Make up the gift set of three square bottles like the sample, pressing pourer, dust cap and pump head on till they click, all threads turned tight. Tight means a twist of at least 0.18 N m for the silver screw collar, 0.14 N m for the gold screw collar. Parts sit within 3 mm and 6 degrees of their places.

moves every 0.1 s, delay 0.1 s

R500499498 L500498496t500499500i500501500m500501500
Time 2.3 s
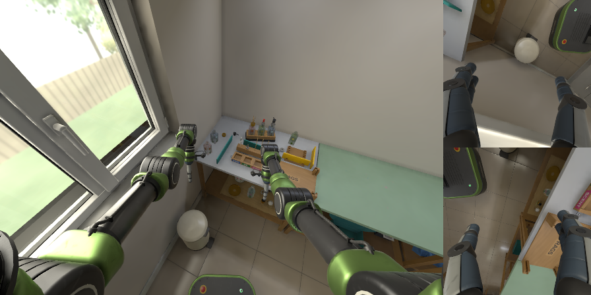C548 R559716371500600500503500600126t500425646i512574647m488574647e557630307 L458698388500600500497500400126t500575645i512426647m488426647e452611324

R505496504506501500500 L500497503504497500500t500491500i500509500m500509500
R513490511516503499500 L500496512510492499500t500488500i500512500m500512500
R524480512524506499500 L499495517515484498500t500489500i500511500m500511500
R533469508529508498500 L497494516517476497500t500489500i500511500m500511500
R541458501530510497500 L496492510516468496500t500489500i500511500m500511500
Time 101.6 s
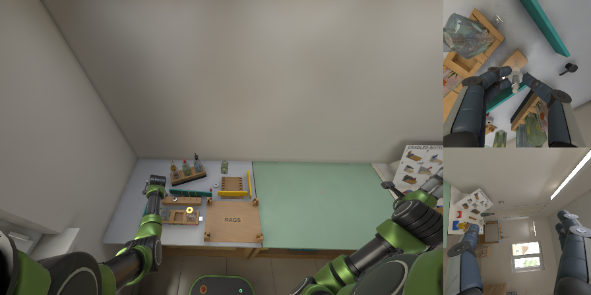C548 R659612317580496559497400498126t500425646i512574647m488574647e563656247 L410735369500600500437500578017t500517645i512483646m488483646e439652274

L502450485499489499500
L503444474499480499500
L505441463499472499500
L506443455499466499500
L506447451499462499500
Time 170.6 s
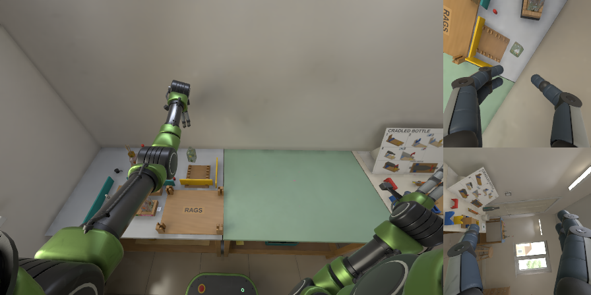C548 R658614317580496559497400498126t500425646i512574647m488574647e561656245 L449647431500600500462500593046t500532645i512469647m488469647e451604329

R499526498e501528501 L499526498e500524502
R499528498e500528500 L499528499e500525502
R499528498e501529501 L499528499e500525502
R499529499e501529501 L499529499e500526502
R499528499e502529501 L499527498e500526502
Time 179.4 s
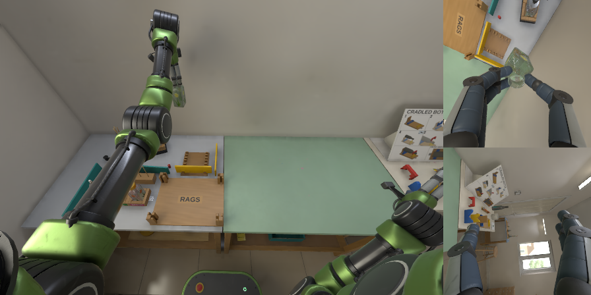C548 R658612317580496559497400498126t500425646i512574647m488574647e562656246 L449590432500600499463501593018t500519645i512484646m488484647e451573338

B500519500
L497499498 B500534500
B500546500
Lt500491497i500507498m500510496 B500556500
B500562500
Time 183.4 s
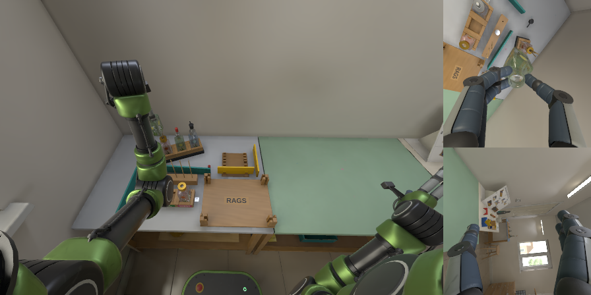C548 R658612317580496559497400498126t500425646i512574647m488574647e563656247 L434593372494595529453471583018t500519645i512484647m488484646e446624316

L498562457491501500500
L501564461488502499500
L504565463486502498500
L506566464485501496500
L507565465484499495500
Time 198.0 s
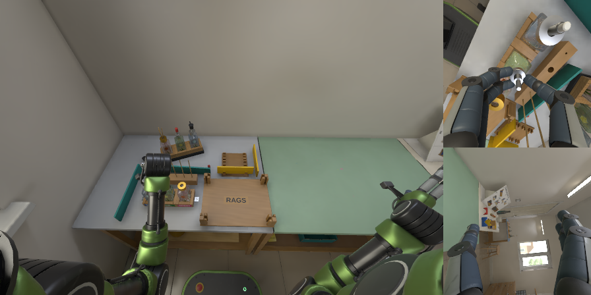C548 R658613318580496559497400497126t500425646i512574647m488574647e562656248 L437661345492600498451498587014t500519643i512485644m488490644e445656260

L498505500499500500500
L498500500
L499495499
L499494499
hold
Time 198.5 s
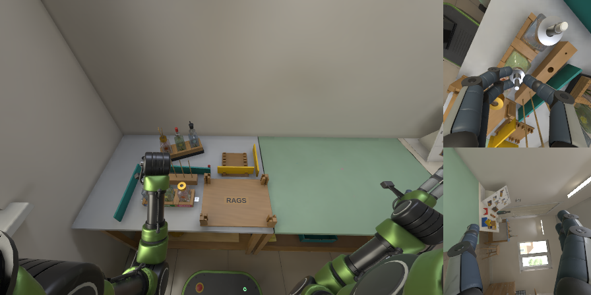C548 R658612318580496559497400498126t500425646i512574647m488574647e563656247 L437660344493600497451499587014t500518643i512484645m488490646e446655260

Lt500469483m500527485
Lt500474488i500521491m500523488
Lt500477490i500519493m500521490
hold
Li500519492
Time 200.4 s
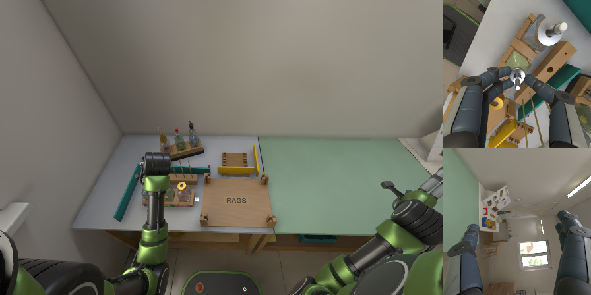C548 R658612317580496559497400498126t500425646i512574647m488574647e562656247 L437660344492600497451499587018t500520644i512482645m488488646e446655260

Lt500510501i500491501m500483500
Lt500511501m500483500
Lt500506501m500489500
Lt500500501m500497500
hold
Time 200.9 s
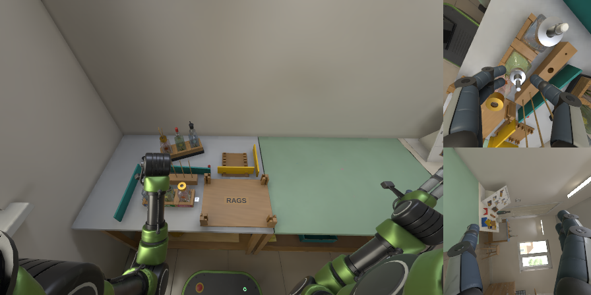C548 R658612317580496559497400498126t500425646i512574647m488574647e563656247 L437661344492600497451499587041t500531645i512473646m488472646e446656260

hold
L500497499
L500487499
L500474499
L501462500
L502455502500498500500
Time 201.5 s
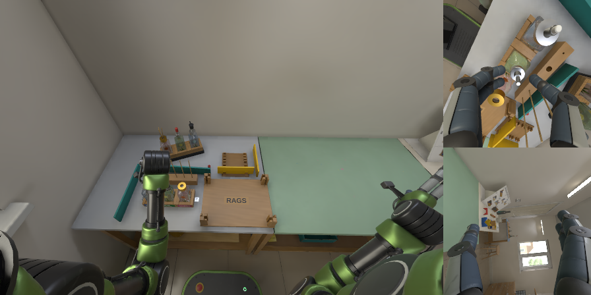C548 R658612317580496559497400498126t500425646i512574647m488574647e563656247 L437657344492600497451499587040t500529645i512473646m488472646e446655261

L509453509500494499500
L516454518500489499500
L524460531503484499500
L530468542505480500500
L535479550507477500500
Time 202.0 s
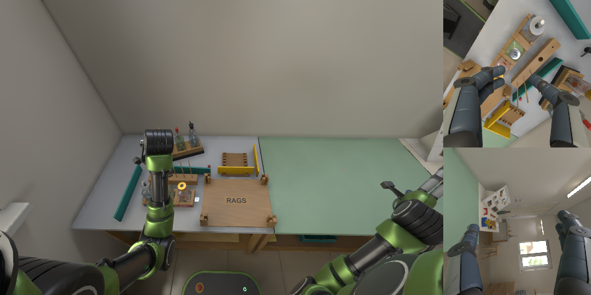C548 R658612317580496559497400498126t500425646i512574647m488574647e563656247 L442640350493600498441498581040t500529645i512473646m488472646e449650279

L539488555507475499500
L542499555507473498500
L544508555506473498500
L544518552506473497500
L544527549505474496500
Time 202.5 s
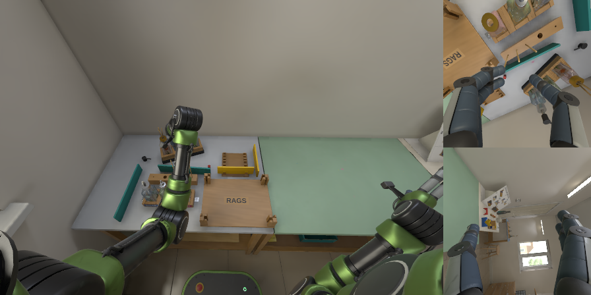C548 R658612317580496559497400498126t500425646i512574647m488574647e562656247 L458638371494600503417493556040t500529645i512473646m488472646e458641295

L542536544504475495500
L540543538503475495500
L537551530501476495500
L532558521499477496500
L526562511496478497500
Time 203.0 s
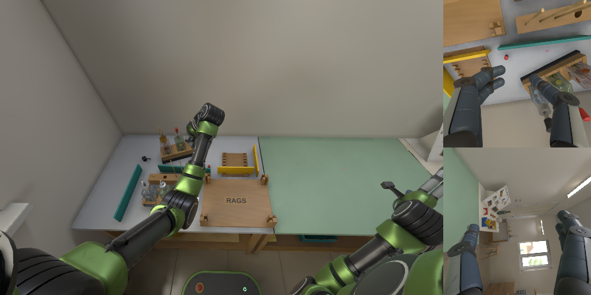C548 R658612317580496559497400498126t500425646i512574647m488574647e562656247 L472651386498600506404496528040t500529645i512473646m488472646e465633304

L520563503495481498500
L513561500496485498500
L508557500498490499500
L504548501
L502537501
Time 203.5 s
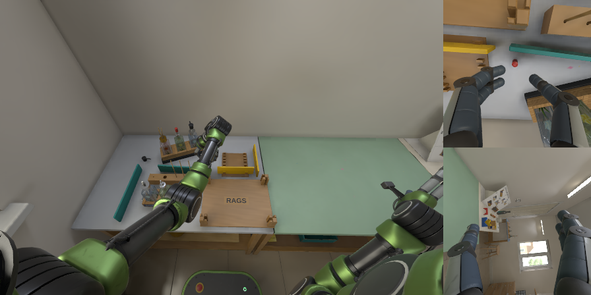C548 R658612317580496559497400498126t500425646i512574647m488574647e562656247 L481677390499600500400499503040t500529645i512473646m488472646e468628308

L501523500
hold
hold
hold
hold
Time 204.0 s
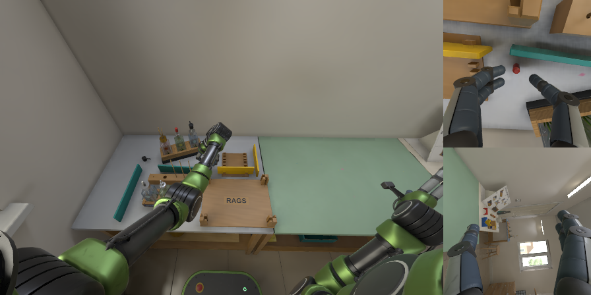C548 R658612317580496559497400498126t500425646i512574647m488574647e562656247 L482684390500600500400500502040t500529645i512473646m488472646e469628308

hold
L498507499t500495500i500504500m500504500
L497515499500499499500
L497520499i500504500m500504500
L498520499t500493498i500505499m500505499
L499519499500500500500t500499500i500501500m500502500
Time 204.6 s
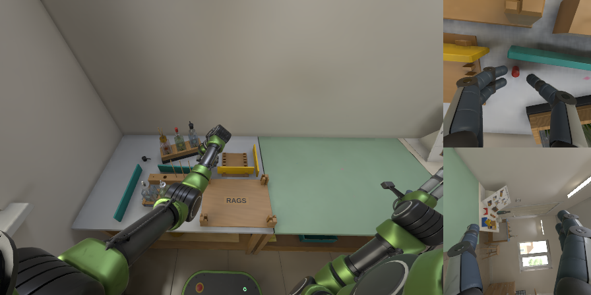C548 R658612317580496559497400498126t500425646i512574647m488574647e562656247 L481689390500600500400500502031t500524645i512477646m488476646e469628308

L499517499
L499512499
hold
Lt500501500
hold
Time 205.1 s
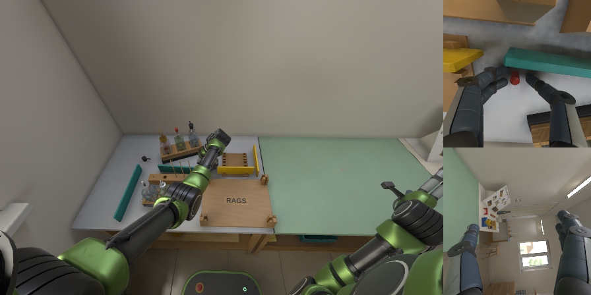C548 R658612317580496559497400498126t500425646i512574647m488574647e562656247 L481694390500600500400500502029t500523645i512477646m488477646e469627309

hold
Lt500496500i500504500m500504500
hold
Lt500496500i500504500m500504500
Lt500496500i500504500m500504500
Lt500496500i500504500m500504500
Lt500496500i500504500m500504500
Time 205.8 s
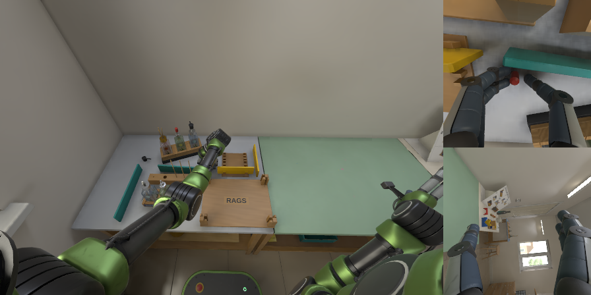C548 R658612317580496559497400498126t500425646i512574647m488574647e562656247 L481694390500600500400500502020t500519645i512482646m488482646e469627309

Lt500496500i500504500m500504500
Lt500496500i500504500m500504500
Lt500496500i500504500m500504500
Lt500496500i500504500m500504500
Lt500496500i500504500m500504500
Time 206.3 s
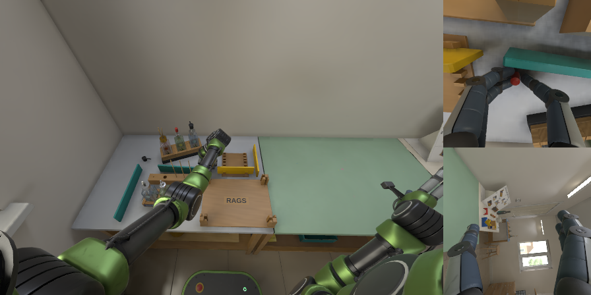C548 R658612317580496559497400498126t500425646i512574647m488574647e562656247 L481694390500600500400500502010t500514645i512487646m488487646e469627309

Lt500501500i500505500m500505500
Lt500499499i500501499m500501499
Lt500495498i500502498m500502498
L499492499t500493498
L499476499t500494498i500503499
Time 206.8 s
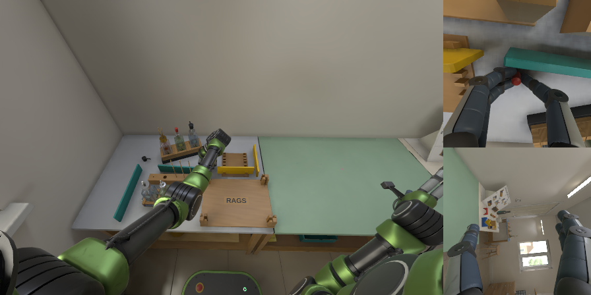C548 R658612317580496559497400498126t500425646i512574647m488574647e562656247 L481694390500600500400500502006t500513645i512490646m488490646e469627309

L499456500t500496499m500503499
L499439500i500504499m500504499
L499431504502501500500
L500428509505503499500
L499428516508504499500
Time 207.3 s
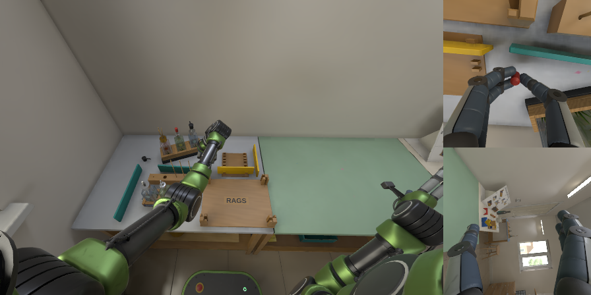C548 R658612317580496559497400498126t500425646i512574647m488574647e562656247 L481681390500600500400500502005t500511645i512490646m488489646e469628308

L499428521510505500500
L496428524511504501500
L494428525512503502500
L491428526513500502500
L487429526514497502500
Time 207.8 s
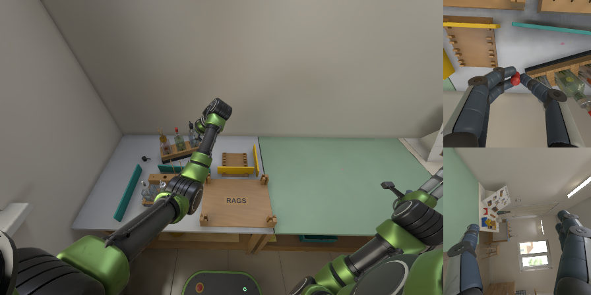C548 R658612317580496559497400498126t500425646i512574647m488574647e562656247 L481654398501599511400500507005t500511645i512490646m488490646e470623313

L482432527516493501500
L477434529518488501500
L471439531522482498500
L465445533525476495500
L463455533528473489500
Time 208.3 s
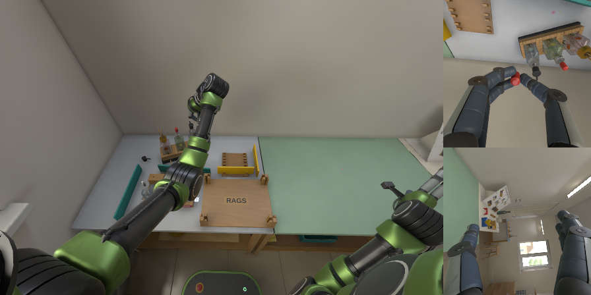C548 R658612317580496559497400498126t500425646i512574647m488574647e562656247 L474625410496594534400497497005t500511645i512490646m488490646e470614320

L466465531529471483500
L475475528528472477500
L486483525527473472500
L497489521524475468500
L507492518521476464500
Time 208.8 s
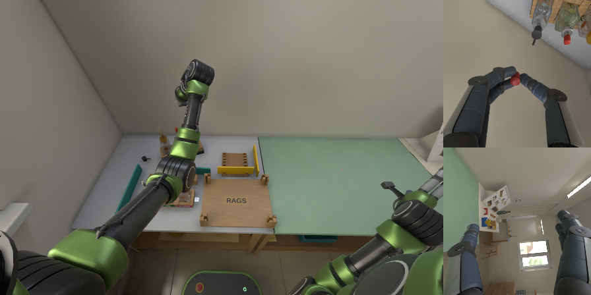C548 R658612317580496559497400498126t500425646i512574647m488574647e562656247 L463611423497577564410526464005t500511645i512490646m488490646e464611323

L513494514517477460500
L518495511514478458500
L522497506510478457500
L524497501505478456500
L526497496500478455500
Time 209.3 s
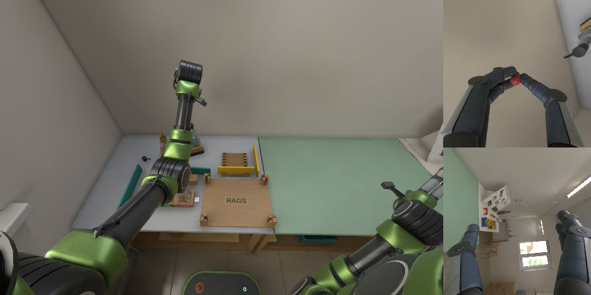C548 R658612317580496559497400498126t500425646i512574647m488574647e562656247 L468608430508558581450573453005t500511645i512490646m488490646e460613323

L527498494497479456500
L527499489493480457500
L527499484488480457500
L527499479484481458500
L527500476481482459500
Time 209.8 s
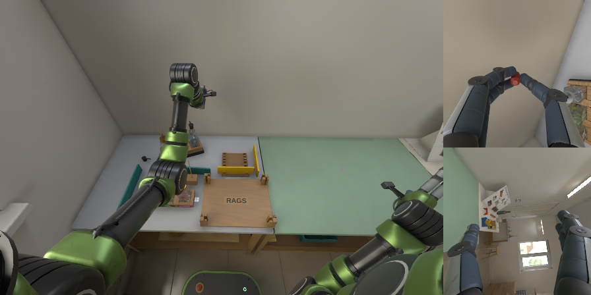C548 R658612317580496559497400498126t500425646i512574647m488574647e562656247 L479608428516553583513582445005t500511645i512490646m488490646e457614322

L525501472478483461500
L523500467474483463500
L518500462471484465500
L514500459469485468500
L507501457468486472500
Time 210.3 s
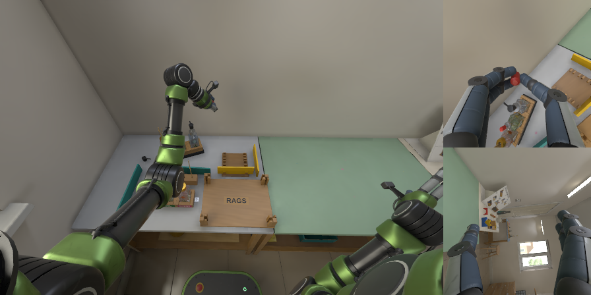C548 R658612317580496559497400498126t500425646i512574647m488574647e562656247 L489608417528565571562544435005t500511645i512490646m488490646e454617321

L501502455468486476500
L490504453468485480500
L479508451467482484500
L467513450468479488500
L457518451470475493500
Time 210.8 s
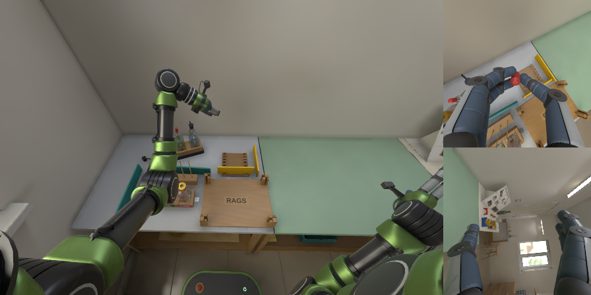C548 R658612317580496559497400498126t500425646i512574647m488574647e562656247 L490610402538578550581498441005t500511645i512490646m488490646e449622317

L450523453473472497500
L446526455476469501500
L445529456479466503500
L445530457481464505500
L447531456482462505500
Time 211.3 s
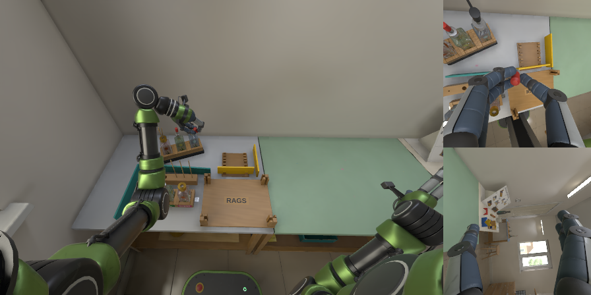C548 R658612317580496559497400498126t500425646i512574647m488574647e563656247 L471619382529591530595475483005t500511645i512490646m488490646e442633307

L449531455482460506500
L451532453482458506500
L454532450482456506500
L458532449483455506500
L463531448483454506500
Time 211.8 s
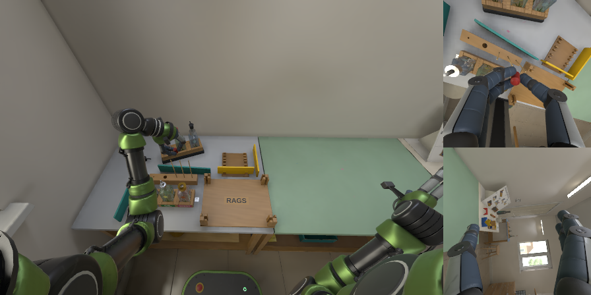C548 R658612317580496559497400498126t500425646i512574647m488574647e563656247 L451632364509598516590485540005t500511645i512490646m488490646e438644291

L469528453485455505500
L475524460488457503500
L481519470492463502500
L486513480496470501500
L491509488498479501500
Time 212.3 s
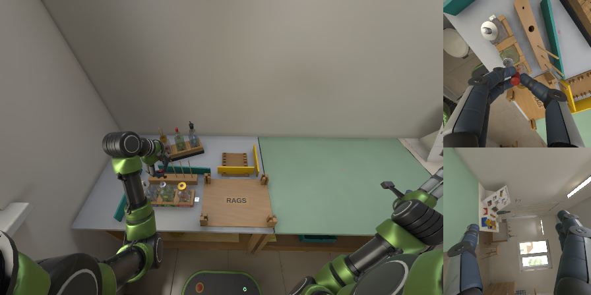C548 R658612317580496559497400498126t500425646i512574647m488574647e563656247 L439643347500600499553501585005t500511645i512490646m488490646e440651276

hold
hold
hold
hold
hold
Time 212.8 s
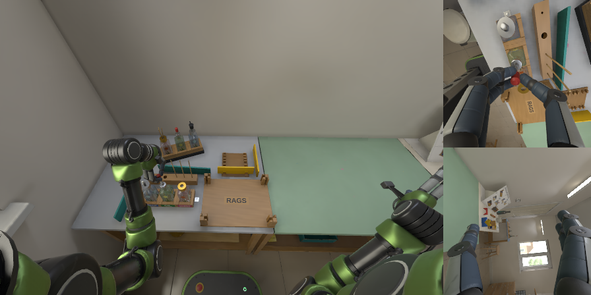C548 R658612317580496559497400498126t500425646i512574647m488574647e563656247 L436645344499600498536503593005t500511645i512490646m488490646e440653272

hold
L500506498
L500512498500500501500
L500512498
hold
L499503499
